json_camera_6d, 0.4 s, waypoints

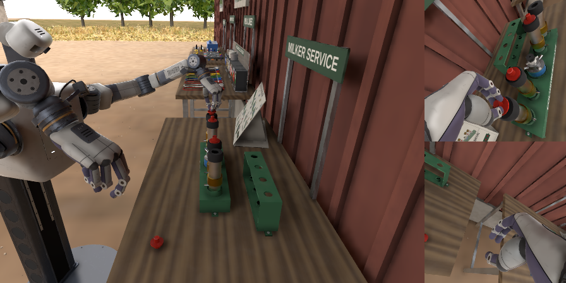R -207 90 520, -3 90 43, 98 12 -19, 24, tips 15 27 124, 24 66 125, 6 67 125, -10 40 66, -21 39 59. L -3 -156 1227, 1 91 42, -73 -28 63, 7, tips 14 -35 124, 24 -56 125, 6 -57 125, -10 -43 56, -22 -42 51. Base. Camera 641, 1 -90 -43
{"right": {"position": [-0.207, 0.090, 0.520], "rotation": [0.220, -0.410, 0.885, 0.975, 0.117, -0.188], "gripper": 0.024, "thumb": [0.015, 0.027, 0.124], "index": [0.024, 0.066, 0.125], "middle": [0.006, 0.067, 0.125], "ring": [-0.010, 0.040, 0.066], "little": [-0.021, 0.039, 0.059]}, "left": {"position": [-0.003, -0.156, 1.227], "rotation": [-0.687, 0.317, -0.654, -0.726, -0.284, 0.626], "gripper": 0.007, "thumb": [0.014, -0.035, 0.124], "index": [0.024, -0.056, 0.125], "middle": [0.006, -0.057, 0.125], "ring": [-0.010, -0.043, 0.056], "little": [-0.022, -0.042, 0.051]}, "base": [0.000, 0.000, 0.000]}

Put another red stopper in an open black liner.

{"right": {"position": [-0.207, 0.090, 0.520], "rotation": [0.220, -0.409, 0.886, 0.975, 0.117, -0.188], "gripper": 0.024, "thumb": [0.014, 0.026, 0.125], "index": [0.024, 0.067, 0.126], "middle": [0.006, 0.067, 0.125], "ring": [-0.010, 0.040, 0.066], "little": [-0.021, 0.039, 0.059]}, "left": {"position": [-0.002, -0.146, 1.233], "rotation": [-0.688, 0.315, -0.654, -0.726, -0.285, 0.626], "gripper": 0.000, "thumb": [0.017, -0.061, 0.113], "index": [0.021, -0.043, 0.120], "middle": [0.006, -0.044, 0.119], "ring": [-0.010, -0.043, 0.056], "little": [-0.021, -0.041, 0.052]}, "base": [0.000, 0.000, 0.000]}
